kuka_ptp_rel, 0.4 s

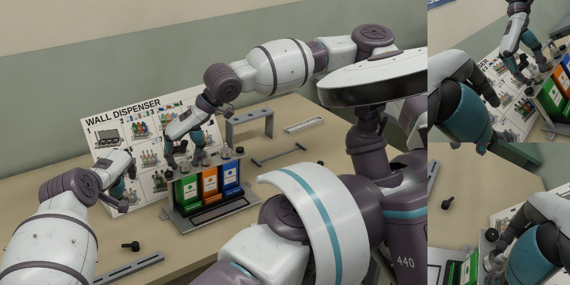R joints 137 21 -96 109 89 -50 19, 612 203 964, 1 -2 -100, 29 96 -1, 21, tips 21 29 153, 23 86 155, 9 54 90. L joints 133 114 -92 135 119 -33 -30, 510 391 1013, 40 -30 -87, -69 53 -50, 27, tips 22 -25 153, 22 -91 155, 8 -54 92. Torso joints 317. Base. Camera -383 575 1671, 77 -36 -52, -43 -90 -2

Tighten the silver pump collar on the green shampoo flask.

R: PTP_REL {A1 -6.37, A2 -1.87, A3 6.59, A4 -7.93, A5 17.11, A6 -7.87, A7 -36.11}
R: GRIP(20.8)
R: SET_middle({middle_x -0.5, middle_y 0.1, middle_z 1.4})
L: PTP_REL {A1 -0.02, A2 0.03, A3 0.14, A4 0.11, A5 -0.10, A6 -0.02, A7 0.17}
L: GRIP(26.3)
